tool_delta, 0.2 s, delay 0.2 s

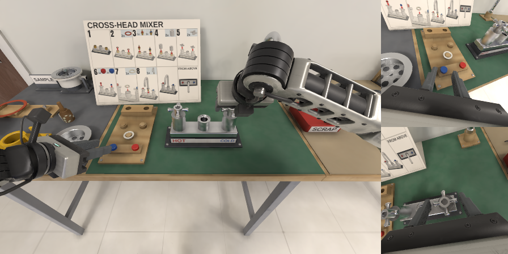R 115 275 365, 0 80 60, 100 0 0, 68. L -242 343 280, 37 59 71, 88 0 -47, 36. Base. Head -1 44. Camera 398, 0 69 72, 100 0 0

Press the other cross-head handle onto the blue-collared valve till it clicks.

R497500504500500500500 L500500500 B500500500
